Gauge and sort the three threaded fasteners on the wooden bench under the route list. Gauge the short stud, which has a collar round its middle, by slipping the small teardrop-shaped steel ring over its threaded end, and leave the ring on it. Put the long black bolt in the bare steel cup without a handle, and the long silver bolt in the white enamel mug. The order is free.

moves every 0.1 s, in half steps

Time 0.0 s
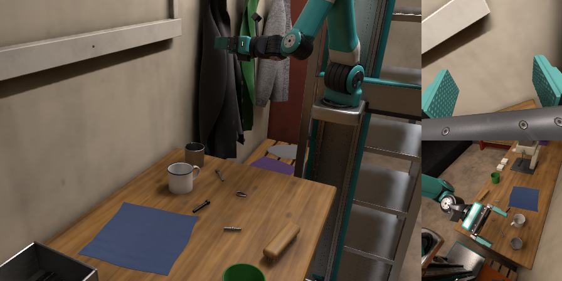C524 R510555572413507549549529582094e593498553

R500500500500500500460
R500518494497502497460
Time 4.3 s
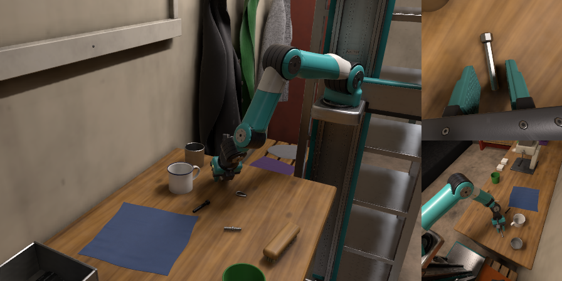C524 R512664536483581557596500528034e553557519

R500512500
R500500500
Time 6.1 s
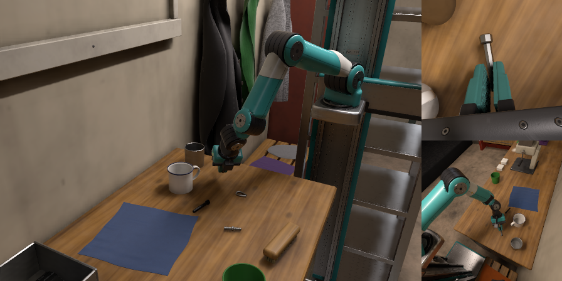C524 R512653535487585551599506515008e554547522

R464444477469554513500
R446448469467560512500
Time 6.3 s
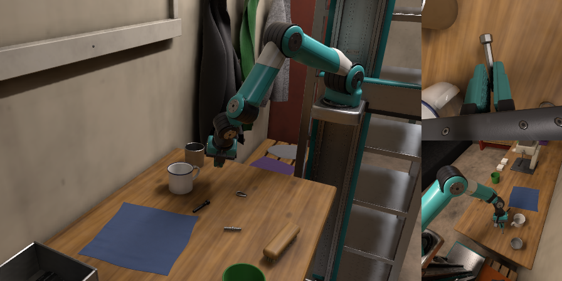C524 R507647532492590543599512492008e554542527

R431450463468562511500
R423450460471562508500
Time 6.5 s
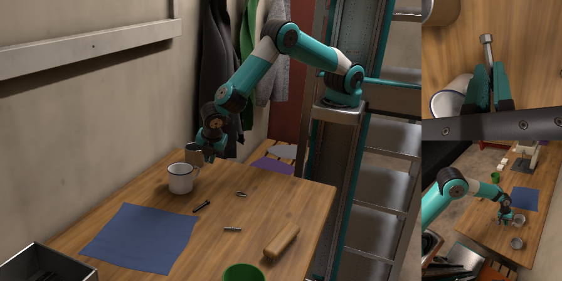C524 R500642528498594534594514468008e552541531

R417454455473562504500
R414460457473562502500
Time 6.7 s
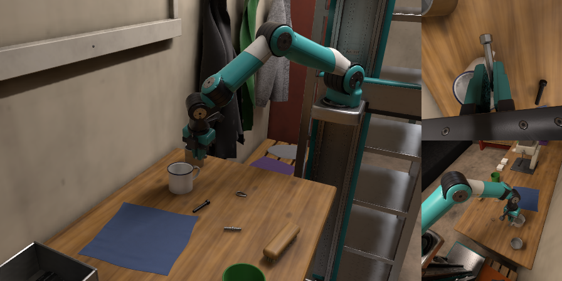C524 R491637524503597524584510447008e549543534

R419468461477558499500
R428476464479552498500
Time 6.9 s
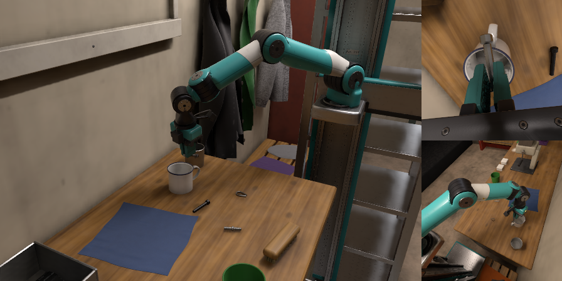C524 R482634520508599515571505429008e544549537

R446486474486538498500
R464492483492524499500
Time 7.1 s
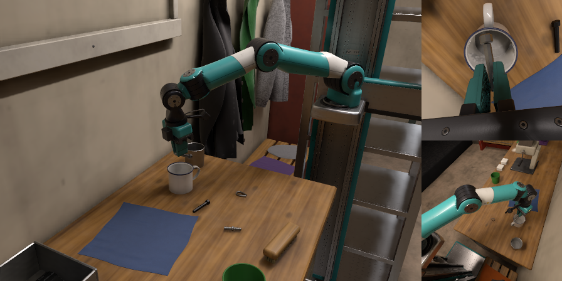C524 R477632517510599510561501421008e541556539

R482498491496512498500
hold
